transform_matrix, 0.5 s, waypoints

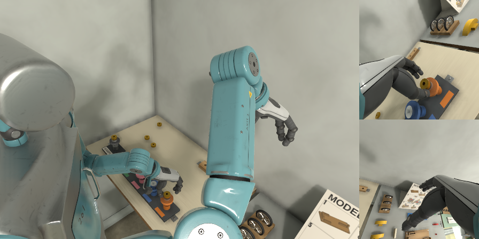R 552 -30 1295, 0 0 -100, 100 0 0, 96, tips 15 -12 123, 21 106 124, 4 106 125. L 377 180 888, 0 0 -100, -97 -23 0, 43, tips 14 -16 125, 24 -75 125, 7 -74 126. Base. Camera 261 -416 1670, 19 79 -59, 98 -22 3
right matrix: 0.001 1.000 -0.002 0.552 1.000 -0.001 0.000 -0.030 0.000 -0.002 -1.000 1.295; gripper: 0.096; thumb: 0.015 -0.012 0.123; index: 0.021 0.106 0.124; middle: 0.004 0.106 0.125
left matrix: 0.228 -0.974 -0.003 0.377 -0.974 -0.228 0.003 0.180 -0.004 0.003 -1.000 0.888; gripper: 0.043; thumb: 0.014 -0.016 0.125; index: 0.024 -0.075 0.125; middle: 0.007 -0.074 0.126
base: 0.000 0.000 0.000

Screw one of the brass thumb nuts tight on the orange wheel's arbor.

right matrix: 0.001 1.000 -0.002 0.552 1.000 -0.001 -0.001 -0.030 -0.001 -0.002 -1.000 1.295
left matrix: 0.228 -0.974 -0.003 0.387 -0.974 -0.228 0.003 0.189 -0.004 0.003 -1.000 0.888; gripper: 0.028; thumb: 0.016 -0.022 0.124
